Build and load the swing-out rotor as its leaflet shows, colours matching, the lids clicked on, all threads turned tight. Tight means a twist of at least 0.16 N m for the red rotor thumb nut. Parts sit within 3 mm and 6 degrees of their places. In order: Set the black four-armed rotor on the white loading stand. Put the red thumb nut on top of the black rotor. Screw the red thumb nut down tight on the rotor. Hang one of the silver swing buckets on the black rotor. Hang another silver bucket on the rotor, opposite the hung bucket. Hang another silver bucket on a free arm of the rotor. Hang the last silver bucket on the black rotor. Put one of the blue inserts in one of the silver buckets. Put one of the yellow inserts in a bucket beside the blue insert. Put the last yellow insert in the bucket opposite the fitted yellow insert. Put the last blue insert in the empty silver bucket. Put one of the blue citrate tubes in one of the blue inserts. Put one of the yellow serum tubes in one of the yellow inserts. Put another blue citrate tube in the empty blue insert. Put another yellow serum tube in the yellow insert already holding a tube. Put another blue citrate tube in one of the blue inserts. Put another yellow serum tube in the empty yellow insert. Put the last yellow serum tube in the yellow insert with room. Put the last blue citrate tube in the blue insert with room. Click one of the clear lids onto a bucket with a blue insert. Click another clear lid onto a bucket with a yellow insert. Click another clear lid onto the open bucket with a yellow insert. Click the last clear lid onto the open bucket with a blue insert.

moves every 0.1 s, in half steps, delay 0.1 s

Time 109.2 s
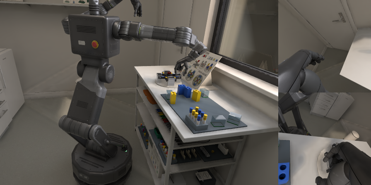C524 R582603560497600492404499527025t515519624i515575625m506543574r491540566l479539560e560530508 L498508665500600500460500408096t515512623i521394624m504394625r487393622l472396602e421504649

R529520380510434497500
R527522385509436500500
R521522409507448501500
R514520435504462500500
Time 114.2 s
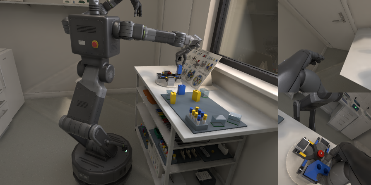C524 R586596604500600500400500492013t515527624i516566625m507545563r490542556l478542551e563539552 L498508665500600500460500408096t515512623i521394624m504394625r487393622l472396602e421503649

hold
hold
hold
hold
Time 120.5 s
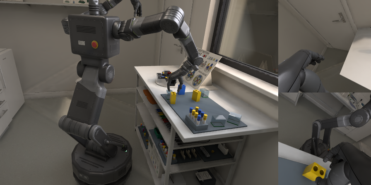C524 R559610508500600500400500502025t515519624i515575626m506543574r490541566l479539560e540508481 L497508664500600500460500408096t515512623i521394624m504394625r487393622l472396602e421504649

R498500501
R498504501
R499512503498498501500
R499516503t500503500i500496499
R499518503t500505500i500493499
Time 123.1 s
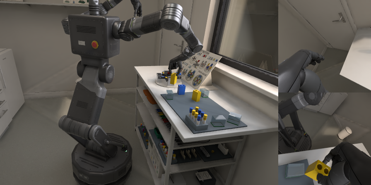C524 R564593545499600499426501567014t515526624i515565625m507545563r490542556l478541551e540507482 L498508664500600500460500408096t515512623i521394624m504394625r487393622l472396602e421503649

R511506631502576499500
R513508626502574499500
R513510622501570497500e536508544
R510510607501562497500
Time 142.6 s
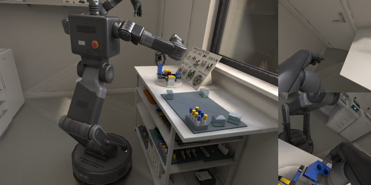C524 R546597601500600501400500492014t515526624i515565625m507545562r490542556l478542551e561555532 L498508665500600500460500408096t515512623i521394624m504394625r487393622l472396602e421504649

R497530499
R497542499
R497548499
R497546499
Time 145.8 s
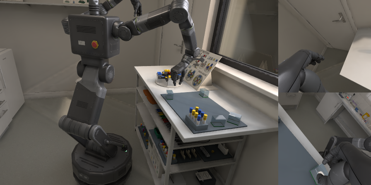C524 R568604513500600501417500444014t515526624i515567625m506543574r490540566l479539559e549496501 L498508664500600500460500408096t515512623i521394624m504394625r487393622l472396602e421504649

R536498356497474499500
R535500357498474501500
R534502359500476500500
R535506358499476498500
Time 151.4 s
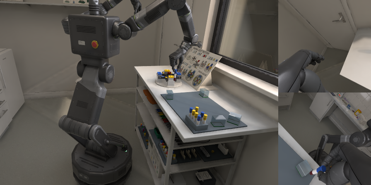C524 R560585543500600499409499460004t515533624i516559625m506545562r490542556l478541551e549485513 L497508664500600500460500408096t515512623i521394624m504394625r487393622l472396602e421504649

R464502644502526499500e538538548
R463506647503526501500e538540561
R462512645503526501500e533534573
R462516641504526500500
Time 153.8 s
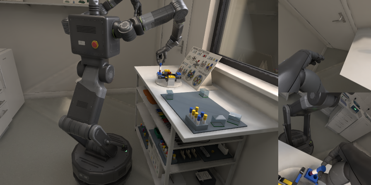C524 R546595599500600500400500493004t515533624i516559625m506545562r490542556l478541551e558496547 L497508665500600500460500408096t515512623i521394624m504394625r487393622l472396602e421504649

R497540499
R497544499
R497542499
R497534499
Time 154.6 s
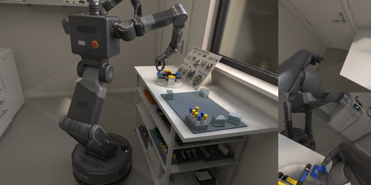C524 R546607599500600500400500493004t515533624i516559625m506545562r490542556l478541551e560503553 L498508665500600500460500408096t515512623i521394624m504394625r487393622l472396602e421504649

hold
R499498498t500505499i501495499
R497500499t499500500i500499500
R497502499t500499500i500501500
R497498499t501498500i500501500
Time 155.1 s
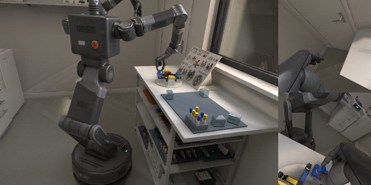C524 R546607599500600500400500493007t515531624i516560626m506545562r490542556l478541551e560503553 L498508665500600500460500408096t515512623i521394624m504394625r487393622l472396602e421504649

R497486499t501498500i500502500
R498470496t500498500i499503500
R500446487500498500500t500497500i500505500m500500501r500500501l500500501
R503428471500496500500i500505500m500499505r500500503l500499503
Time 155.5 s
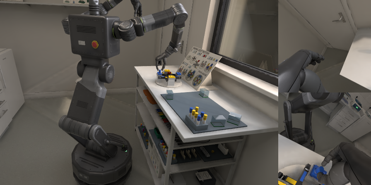C524 R546602598500600501400500492011t516528624i515564626m506545563r490542556l478541551e559500550 L498508665500600500460500408096t515512623i521394624m504394625r487393622l472396602e421504649

R511436443499490498500t500498500m500499504r500499503
R518456417497486499500m500499507r500498507l501498505
R526478388498482501500r500499505l500500504
R530492370498480501500m500501504l500500503
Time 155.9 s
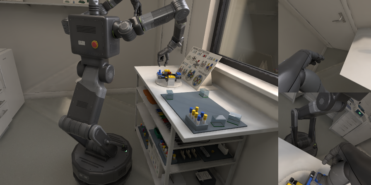C524 R550592583500600501401500484014t515527624i516567626m507543570r490540563l478540556e558495534 L497508664500600500460500408096t515512623i521394624m504394625r487393622l472396602e421504649

R534500359498478501500m500500502r500500502l500500502e485490409
R533498358497476499500m500500502r500500502e476476427
R533498358497476499500m500500502e470466441
R535498357499476498500m500500502r500500501l501500501e467464454
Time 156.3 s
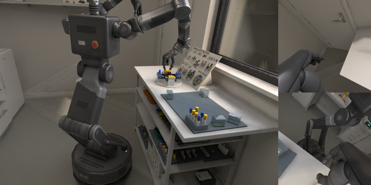C524 R557593555500600501405500469014t515527624i516567626m507544573r490541565l478540558e554492518 L498508664500600500460500408096t515512623i521394624m504394625r487393622l472396602e421504649

R535498357497476499500
R535496357497476499500
R536496356497478499500
R536496356497478499500
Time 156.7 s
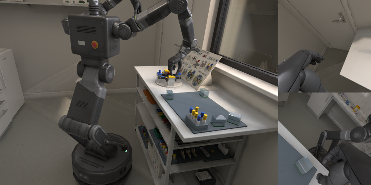C524 R564593527500600501411500454014t515527624i516567626m507543574r490540566l479540559e548485511 L497508664500600500460500408096t515512623i521394624m504394625r487393622l472396602e421504649

R536498356497476499500l500499501
R536496356497476499500
R538496355499476498500
R536496356499476498500
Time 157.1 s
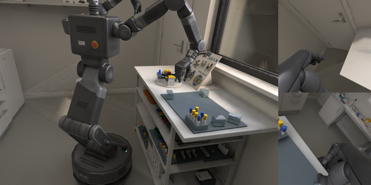C524 R571593499499600501419500441014t515527624i516567626m507543574r490540566l479539560e544484506 L497508664500600500460500408096t515512623i521394624m504394625r487393622l472396602e421504649

R536500356497476499500
R536506356497478499500
R539518357497476499500
R537528357498476496500
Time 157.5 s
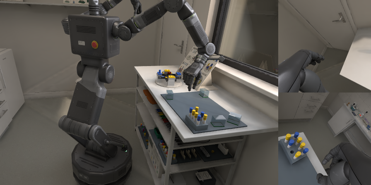C524 R579595470499600501429500429014t515527624i516567626m507543574r490540566l479539560e545489500 L497508664500600500460500408096t515512623i521394624m504394625r487393622l472396602e421504649

R534536364496478497500
R533540371496480497500
R528540396497482499500
R521532426497486499500
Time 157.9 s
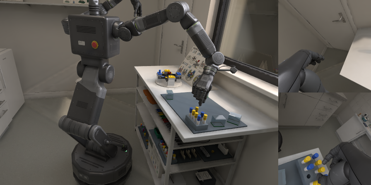C524 R585604446499600501439500420014t515527624i516567626m507543574r490540566l479539560e549503495 L497508664500600500460500408096t515512623i521394624m504394625r487393622l472396602e421504649

R512522458
R507512478498496496500
hold
hold
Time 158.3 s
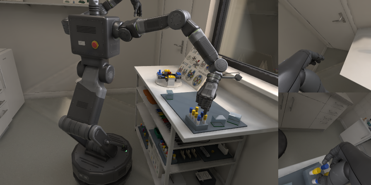C524 R587608439500600500443500418014t515527624i516567626m507543574r490540566l479539560e551508495 L497508664500600500460500408096t515512623i521394624m504394625r487393622l472396602e421504649

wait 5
R497496504
hold
hold
R497498504
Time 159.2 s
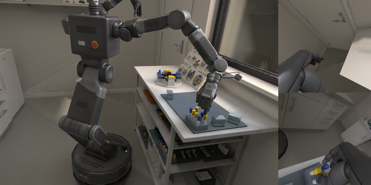C524 R587608440500600500442500418014t515527624i516567626m507543574r490540566l479539560e551508495 L497508664500600500460500408096t515512623i521394624m504394625r487393622l472396602e421504649

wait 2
R499500503
R499504503
R499510503
R497516504t500502501i500497500
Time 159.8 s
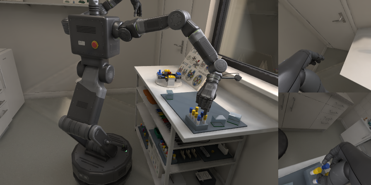C524 R587609440500600500443500418014t515527624i516567626m507543574r490540566l479539560e551509495 L497508664500600500460500408096t515512623i521394624m504394625r487393622l472396602e421504649

R496520502t500504501i500494500
R498520501t500505500
R499514503t499506500i500494500
R499508503t499506500i500494500
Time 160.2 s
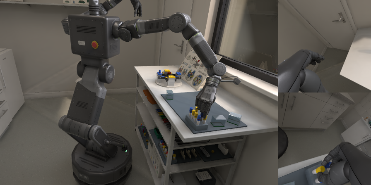C524 R587613440500600500443500418006t515531625i516561626m507544574r490540566l479539560e552513496 L497508664500600500460500408096t515512623i521394624m504394625r487393622l472396602e421504649

Rt500501500i500497500
Rt501505498i501494498l500501499
Rt502509496i502490496m500500497r500500497l501500498
Rt502513496i502489496l501500497
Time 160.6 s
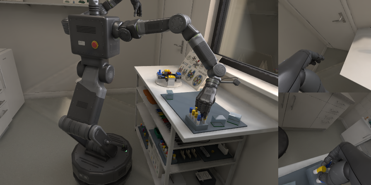C524 R587614440500600500443500418004t515532624i516559625m507544572r490540564l479539558e552513496 L497508664500600500460500408096t515512623i521394624m504394625r487393622l472396602e421504649

Rt501512496m500500497r500500497l501500497
R496488502m500500497r500500497
R496476502m500500497r500500497l501500498
R496452502m500500497r500500497l500500498
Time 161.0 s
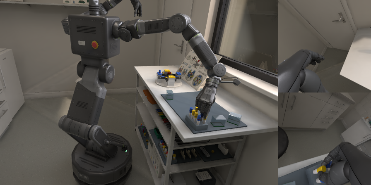C524 R587612440500600500443500418004t515533624i516559625m507544569r490540561l479539556e552512496 L497508664500600500460500408096t515512623i521394624m504394625r487393622l472396602e421504649

R498424501
R499402503t501511497m500500497r500501497l500500498
R496394506
R493410522m500500497l500501498
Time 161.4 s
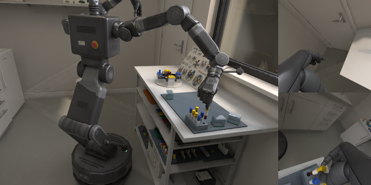C524 R587596440501600500443500418004t515533624i516559626m507544566r490541558l479539553e547499495 L497508664500600500460500408096t515512623i521394624m504394625r487393622l472396602e421504649

R491434545501498502500m500500497r499501498
R489464575e485452519
R483484603500496500500e489454526
R480496627500496500500m500501499r500502499l500501499
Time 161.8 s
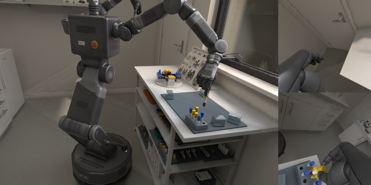C524 R585587453500600500444500417004t515533624i516559626m507544563r490542556l478540552e543487499 L497508664500600500460500408096t515512623i521394624m504394625r487393622l472396602e421504649

R477498640500496500500
R476496647500496500500
R476498647500496500500
R475498645503496501500
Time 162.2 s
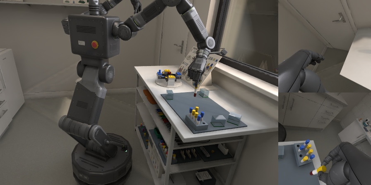C524 R580587482500600499447499415004t515533624i516559626m507545562r490543556l478541551e542479509 L497508664500600500460500408096t515512623i521394624m504394625r487393622l472396602e421504649

R476498647503496501500
R476498647503496501500
R476500647502496499500
R476498647502496499500
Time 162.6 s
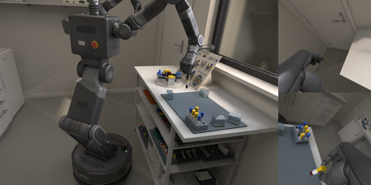C524 R576587511500600499449500414004t515533624i516559626m507545562r490543556l478541551e544477517 L497508664500600500460500408096t515512623i521394624m504394625r487393622l472396602e421504649

R476498647503496501500
R477500644503496501500
R478502646503496501500
R476504647502496499500e532530571
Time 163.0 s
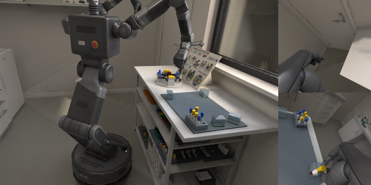C524 R572587540500600499453500412004t515533624i516559626m507545562r490543556l478541551e549480527 L497508664500600500460500408096t515512623i521394624m504394625r487393622l472396602e421504649

R477508649502496499500e528530587
R477510644e521530595
R478514637503498501500
R480514618503496501500e516542575
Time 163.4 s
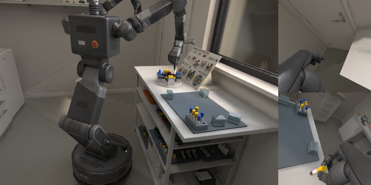C524 R567589569501600499455499411004t515533624i516559626m507545562r490543556l478541551e553486546 L498508665500600500460500408096t515512623i521394624m504394625r487393622l472396602e421504649

R486512590e512538554
R492508558
R496506531
Rt502511497l500501500
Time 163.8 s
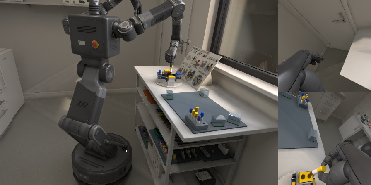C524 R565592582500600499456499410004t515533624i516559626m507545562r490543556l478541551e554491555 L498508665500600500460500408096t515512623i521394624m504394625r487393622l472396602e421504649

hold
R498496501
hold
hold
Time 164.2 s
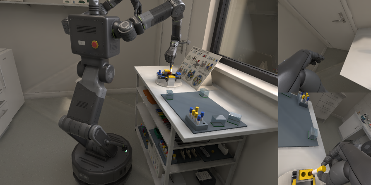C524 R565592583500600500456500410004t516533624i516559625m507545562r490543556l478542551e554491555 L498508664500600500460500408096t515512623i521394624m504394625r487393622l472396602e421504649

hold
hold
R498498496
R497498495
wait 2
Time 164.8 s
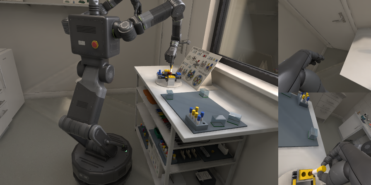C524 R565592582500600500456500410004t516533624i516559625m507545562r490543556l478542551e554491555 L498508665500600500460500408096t515512623i521394624m504394625r487393622l472396602e421504649

hold
R496502500499500503500
R496508500
R497518499
R497528499498500501500
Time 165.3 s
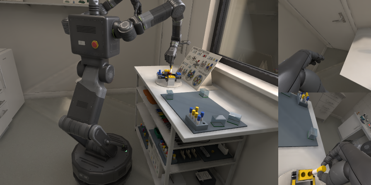C524 R565593583499600499456499410004t516533624i516559625m507545562r490543556l478542551e555493556 L498508665500600500460500408096t515512623i521394624m504394625r487393622l472396602e421504649

R497538499
R497544499
R497542499
R496534497
